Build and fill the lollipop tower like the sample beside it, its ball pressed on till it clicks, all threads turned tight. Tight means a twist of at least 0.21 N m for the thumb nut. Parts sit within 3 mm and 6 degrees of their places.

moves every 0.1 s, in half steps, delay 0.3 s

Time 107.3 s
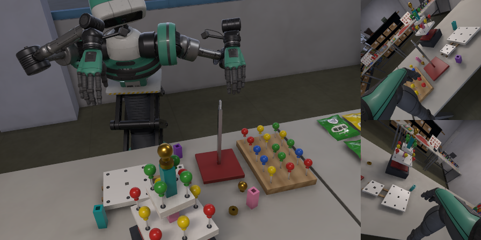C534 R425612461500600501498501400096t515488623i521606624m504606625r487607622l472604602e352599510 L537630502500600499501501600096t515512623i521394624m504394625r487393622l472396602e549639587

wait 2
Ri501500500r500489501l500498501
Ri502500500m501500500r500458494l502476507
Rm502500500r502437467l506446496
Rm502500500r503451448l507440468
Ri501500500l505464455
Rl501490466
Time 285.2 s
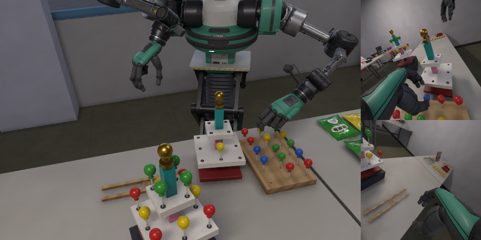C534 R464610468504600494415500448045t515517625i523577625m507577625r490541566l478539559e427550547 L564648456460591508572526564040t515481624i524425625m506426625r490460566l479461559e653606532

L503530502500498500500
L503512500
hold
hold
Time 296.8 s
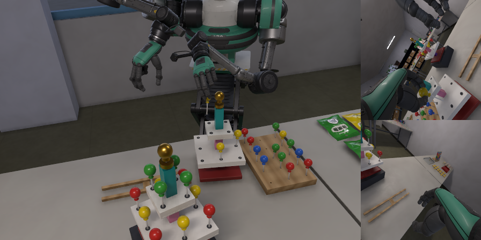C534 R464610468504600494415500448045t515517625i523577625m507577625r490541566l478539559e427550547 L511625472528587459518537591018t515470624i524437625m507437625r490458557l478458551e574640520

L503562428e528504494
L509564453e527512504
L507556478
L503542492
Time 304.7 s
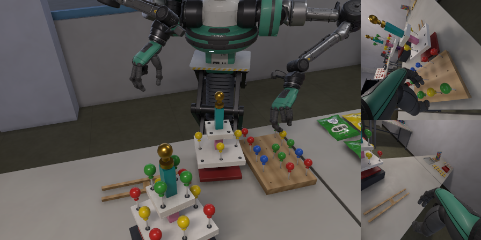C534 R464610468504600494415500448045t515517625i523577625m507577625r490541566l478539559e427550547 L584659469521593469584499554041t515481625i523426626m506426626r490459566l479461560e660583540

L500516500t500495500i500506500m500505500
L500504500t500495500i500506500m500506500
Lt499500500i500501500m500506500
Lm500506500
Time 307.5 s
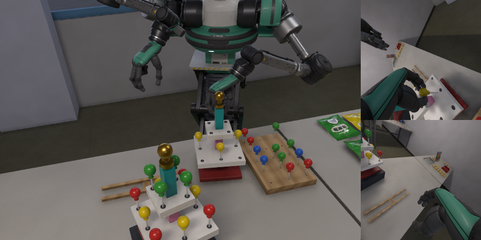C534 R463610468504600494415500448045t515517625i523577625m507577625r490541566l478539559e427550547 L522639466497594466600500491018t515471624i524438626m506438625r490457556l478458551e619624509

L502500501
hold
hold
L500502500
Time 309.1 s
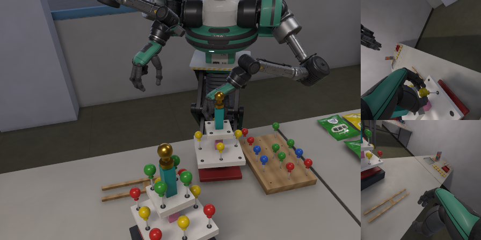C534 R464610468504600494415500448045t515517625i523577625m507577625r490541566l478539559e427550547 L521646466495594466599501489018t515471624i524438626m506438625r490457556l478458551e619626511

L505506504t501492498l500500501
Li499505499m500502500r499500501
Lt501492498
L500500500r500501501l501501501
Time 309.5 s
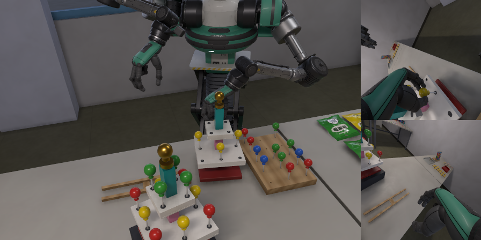C534 R463610468504600494415500448045t515517625i523577625m507577625r490541566l478539559e427550547 L520649466499595468599497489019t516472625i524438625m506438625r490457556l478458551e617626510

Lt501493498r500501501
hold
Lr500500501l500500501
L502502501
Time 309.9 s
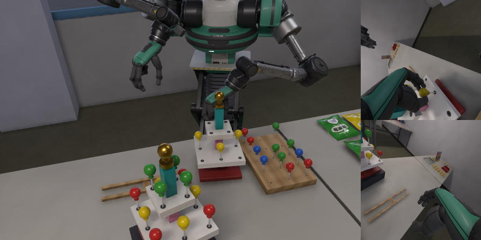C534 R464610468504600494415500448045t515517625i523577625m507577625r490541566l478539559e427550547 L521649467499595468599498489019t516472625i524438626m506437625r490458557l478459552e618626510

hold
hold
Lt501494499i499503499m500501500
L500500500500498500500t500498500i500501500
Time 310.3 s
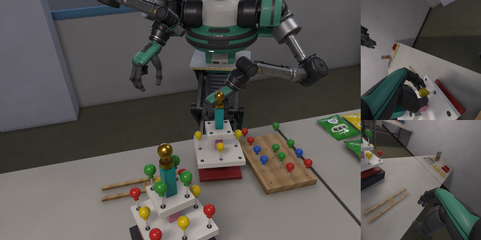C534 R464610468504600494415500448045t515517625i523577625m507577625r490541566l478539559e427550547 L521649467499595468599498489019t516472624i524438626m506437625r490458558l478459553e618626510

Lt500501500i500499500m500499500
L500498500500500500500t500501500i500499500
L500480500500502500500t500502500i500498500m500498500
L504462501500500500500t500502500i500497500m500497500
L527466514506494499500t500505500i500494500m500494500r500500501l500500501
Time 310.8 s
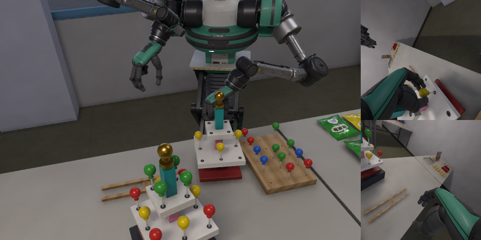C534 R464610468504600494415500448045t515517625i523577625m507577625r490541566l478539559e427550547 L521649467499595468599498490021t516473625i524437626m506437626r490458558l478459553e618626510

L554484525514486498500t500508500i500490500m500491500r500500502
L575506524518480499500t500505500l500500502
L588522511521478499500r500500502l501502503
L590530487523476500500r500500502l501502503
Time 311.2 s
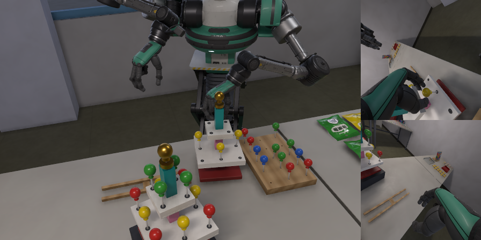C534 R463610468504600494415500448045t515517625i523577625m507577625r490541566l478539559e427550547 L523644468500595470600497491028t516476625i524433626m506433626r490458559l478459553e619624510

L581532465524476501500r500500502l501501504
L566536453520480501500r500500502l500500502
L549542452514486501500r500500502l500500502
L526544470507492501500
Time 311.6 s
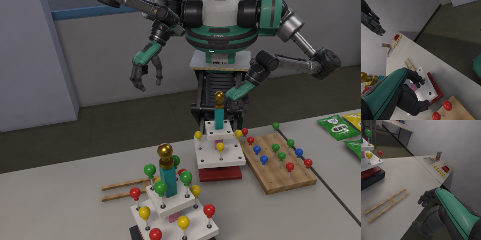C534 R464610468504600494415500448045t515517625i523577625m507577625r490541566l478539559e427550547 L539647471503598483600498505040t516481625i524425626m506426626r490458561l478460556e633622518

L512538489503496500500r500501501
L504522498r500501501
Lr500501501
Lr500501501
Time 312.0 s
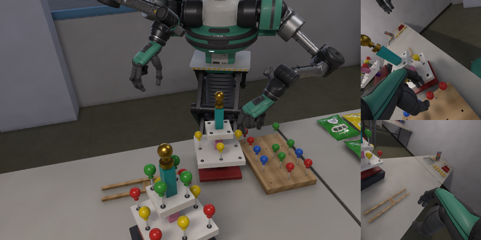C534 R464610468504600494415500448045t515517625i523577625m507577625r490541566l478539559e427550547 L552655462503600497598498518040t515481625i524425626m506426626r490458564l478461559e636622521

Lr500501501
hold
hold
hold
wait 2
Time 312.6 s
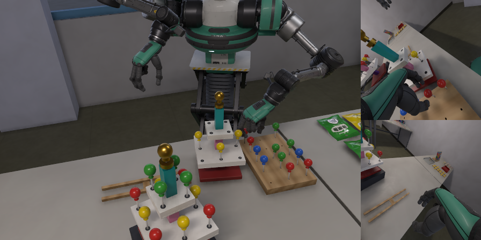C534 R464610468504600494415500448045t515517625i523577625m507577625r490541566l478539559e427550547 L553659462503600497598497519040t516481625i524425626m506426626r490460566l478461559e636622521

L498516499499500502500t499494500i500507500m500506500
L500532497499500504500
L500534500t500495500i500507500m500506500
L502526501t500495500i500507500m500506500
L500516500t500495500i500507500m500506500
L500504500t500495500i500507500m500506500
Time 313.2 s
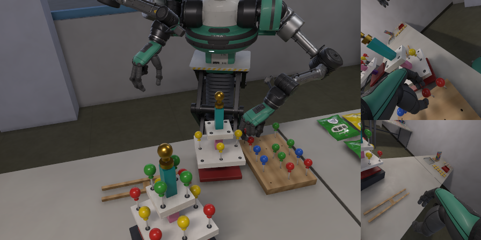C534 R464610468504600494415500448045t515517625i523577625m507577625r490541566l478539559e427550547 L553663461502600497598499519031t515477625i524431626m506431626r490460566l478461559e636623522

Lt500499500i500507500m500506500
Lt501495499i499503499m500502499
Lt501488497i498504498m500503498r500499498l501499498
Lt502482495i498505497m499504497r500500497
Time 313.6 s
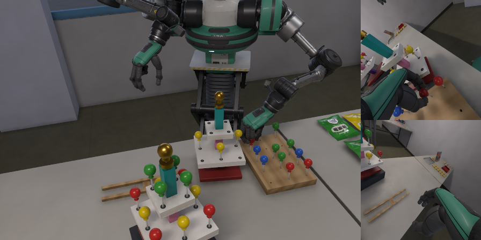C534 R464610468504600494415500448045t515517625i523577625m507577625r490541566l478539559e427550547 L553667461501600497598499519020t515473625i524438626m506438626r490460566l478461559e636624523

Li499507497m499506497r500500497l501500497
L500496500i499510497m500508497r500500497l500500498
L500478500t501485496r500500497l500500498
L500458500r500500497l500500498
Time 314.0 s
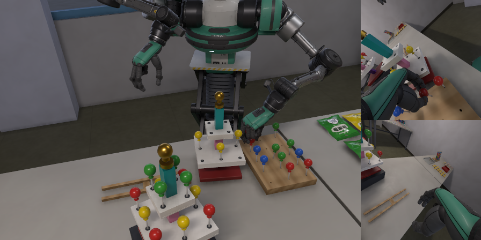C534 R464610468504600494415500448045t515517625i523577625m507577625r490541566l478539559e427550547 L553667461501600497598499519018t515471624i524438626m506438625r490460563l479460558e636624523

L499438502
L496424499500498500500r500499497l500499498
L484422475502490501500
L470428451502480501500r500499498l500499498
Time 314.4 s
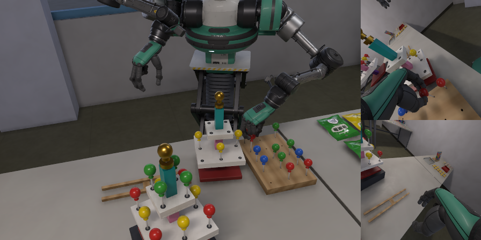C534 R464610468504600494415500448045t515517625i523577625m507577625r490541566l478539559e427550547 L553660461501600497598499519017t515471624i525439626m507439625r490460560l479460555e636623522

L461440433502474501500
L459448424502472501500r499499499l500499498
L457452420502470501500
L456462424502470501500
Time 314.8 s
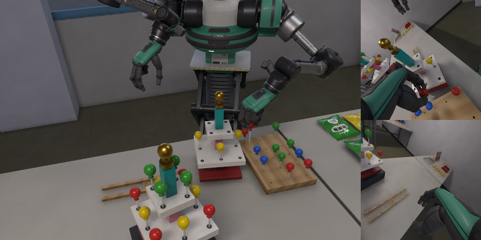C534 R464610468504600494415500448045t515517625i523577625m507577625r490541566l478539559e427550547 L549644454501600497596500529017t515471624i525439626m507439625r490459557l478459552e632620516

L468494444500478503500t502484495r500499499
L482530465499486502500
L492542484
L498536496
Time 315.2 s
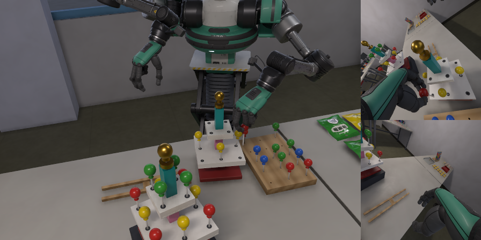C534 R464610468504600494415500448045t515517625i523577625m507577625r490541566l478539559e427550547 L539635438500600500588500548017t515471624i525439626m507439625r490458557l478458551e618617504

L500522500
hold
hold
hold
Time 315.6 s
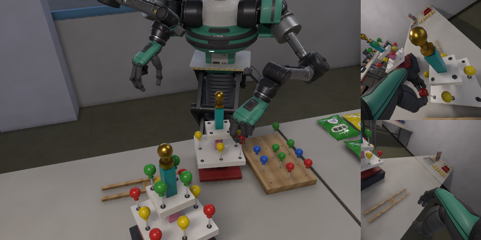C534 R464610468504600494415500448045t515517625i523577625m507577625r490541566l478539559e427550547 L538643435499600500585501552017t515471624i525439626m507438625r490457556l478458551e615619504

L500502497
L499504494
hold
L498502499
L500506500
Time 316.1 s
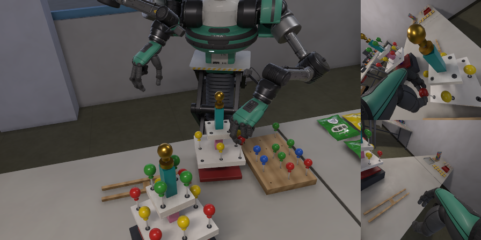C534 R464610468504600494415500448045t515517625i523577625m507577625r490541566l478539559e427550547 L538644434499600500585501552017t515471624i525439626m507438625r490457556l478458551e615620504

L502510501
Lt503484496
L500502500
hold
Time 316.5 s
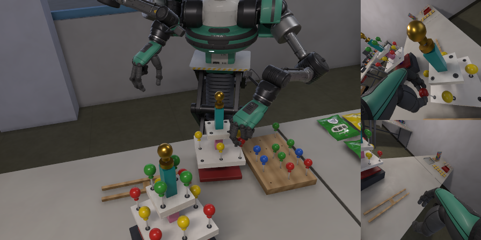C534 R464610468504600494415500448045t515517625i523577625m507577625r490541566l478539559e427550547 L537645434499600499586501552017t515471624i525439626m507438625r490457556l478458551e614620504

hold
L500506503499498502500
L503514502498498503500t502487496i498508497m499505498
L506514499498500503500t502488497i498507498
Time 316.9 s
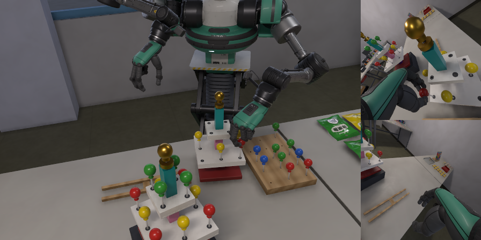C534 R464610468504600494415500448045t515517625i523577625m507577625r490541566l478539559e427550547 L538646434499600500586501552017t515471625i525439626m507439625r490457556l478458551e614620504

L507510498t502490497m500504498
Li498506498m500503499
Lt501491498
Lt500491498i499506498r500500501l501500501
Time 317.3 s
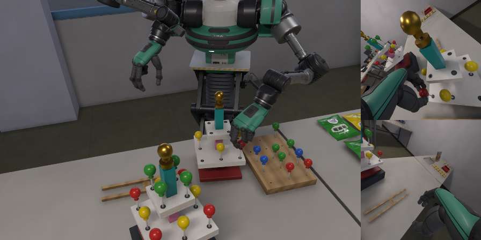C534 R464610468504600494415500448045t515517625i523577625m507577625r490541566l478539559e427550547 L538648434498600498585503552017t515471625i524439626m506439625r490457556l478458551e616621505

L500500500t500492498
Lt500494499i499504499m500502499
Lt501498500i499501500m500501500r500500499l500500499
L500500500500498500500t501500500i500499500m500499500
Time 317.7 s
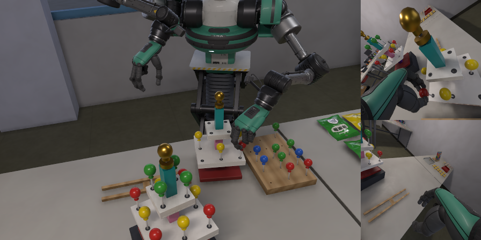C534 R464610468504600494415500448045t515517625i523577625m507577625r490541566l478539559e427550547 L539649434498600498585503552018t516472625i524439626m506439625r490457556l478458551e616622506

Lt500501500i500499500m500498500
L501498498500502500500t500502500i500498500m500498500
L509482492t500502500i500497500m500497500
L521466483500500500500t500505500i500493500m500494500r500500501l500501501
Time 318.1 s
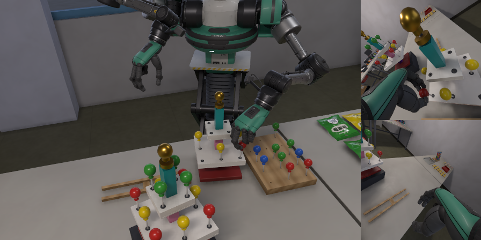C534 R464610468504600494415500448045t515517625i523577625m507577625r490541566l478539559e427550547 L539649434498600498585503552019t516473625i524438626m506438626r490458557l478458551e616622506

L548464472498494499500t500508500i500489500m500490500r500501502l500501503
L571476465498486499500t500505500r500502506l501502506
L585500473500476497500r500501504
L588520486500468497500l500500502
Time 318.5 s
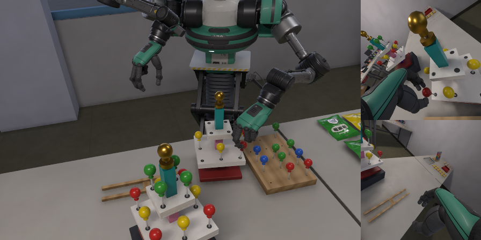C534 R464610468504600494415500448045t515517625i523577625m507577625r490541566l478539559e427550547 L541645432498600498585503552027t516476625i524434626m506434626r490458556l478459551e616620505

L589530494500466497500r500500502l500500502
L588532496498466496500i500501500e553496537
L578540495498470496500r500500502
L563546494500474497500r500500502l500500502
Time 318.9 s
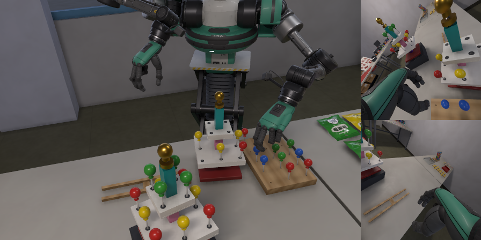C534 R464610468504600494415500448045t515517625i523577625m507577625r490541566l478539559e427550547 L558645426500600497575502566040t515481625i524425626m506426626r490459561l478460556e624618508

L538548497501484498500r500500502
L517540498r500500502l501500501
L504524501498498499500
L500508500
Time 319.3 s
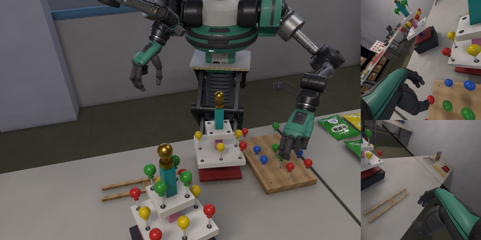C534 R464610468504600494415500448045t515517625i523577625m507577625r490541566l478539559e427550547 L575653425502600497558501581040t515481625i524426626m506426626r490459564l478461558e633619516

L499500502500500500500
hold
L500502500t500496500i500505500m500503500
L501516498t500494500i500508500m500506500
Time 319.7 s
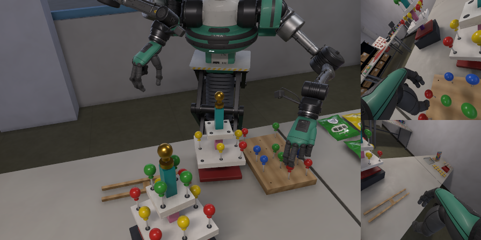C534 R464610468504600494415500448045t515517625i523577625m507577625r490541566l478539559e427550547 L578659425503600497556501583040t515481625i524426626m506426626r490459566l479461559e634620517

L501532498500502500500t499494500i500508500
L500534500t499494499i500508499m500506499
L500526500t500494499i500508499m500506499
L500514500t500495500i500507500m500505500
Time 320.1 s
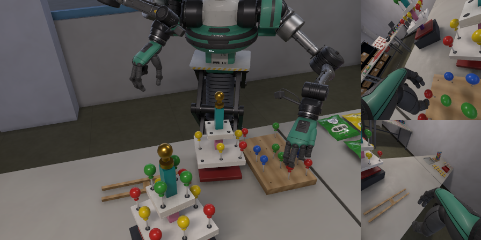C534 R464610468504600494415500448045t515517625i523577625m507577625r490541566l478539559e427550547 L578660425503600497556501583035t516479625i524429626m506428626r490459566l479461559e634620517

Li500505500m500504500
Lt500498499i499501499m501500500
Lt501492497i499503498m500502498r500500499l500500499
Lt502486496i499505498m500504498r500500497l500500497
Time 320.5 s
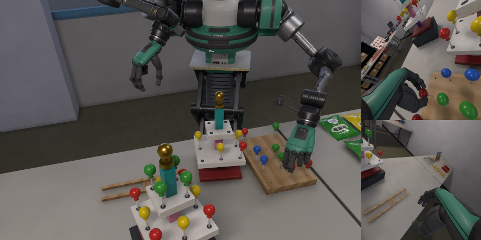C534 R464610468504600494415500448045t515517625i523577625m507577625r490541566l478539559e427550547 L577666425503600497557501582019t515472624i524439626m506436625r490459566l479461559e633622518

L500498500i499506498m500505498
L500480500t501487497i498507498m500506498r500500497l501500497
L499460502i498508498r500500497
L499438502l501499498
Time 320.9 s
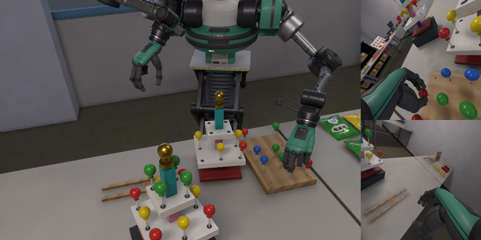C534 R464610468504600494415500448045t515517625i523577625m507577625r490541566l478539559e427550547 L577666425503600497557501582018t515471624i524440625m506436625r490459565l479461559e633622518

L493426499500498500500r500500497l500500498
L466432485502490501500
L440450470502482501500t502487496r500499497l500500498
L420466462502474501500
